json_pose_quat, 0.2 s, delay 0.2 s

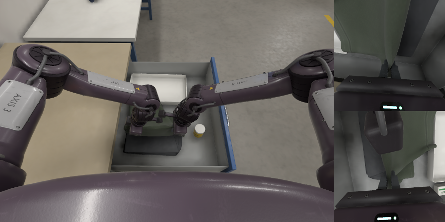R 429 -33 125, 10 22 -97, 99 -1 10, 9. L 431 167 125, 10 38 -92, -99 3 -10, 8. Base. Head 0 60. Camera 124 0 831, 49 0 -87, 0 -100 0
{"right": {"position": [0.429, -0.033, 0.125], "rotation": [0.043, -0.703, -0.701, -0.115], "gripper": 0.009}, "left": {"position": [0.431, 0.167, 0.125], "rotation": [0.174, -0.690, 0.695, 0.103], "gripper": 0.008}, "base": [0.000, 0.000, 0.000], "head": [0.000, 1.049]}

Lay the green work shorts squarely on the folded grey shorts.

{"right": {"position": [0.411, -0.033, 0.107], "rotation": [0.040, -0.701, -0.698, -0.136], "gripper": 0.006}, "left": {"position": [0.413, 0.167, 0.107], "rotation": [0.206, -0.679, 0.697, 0.103], "gripper": 0.006}, "head": [-0.002, 1.050]}
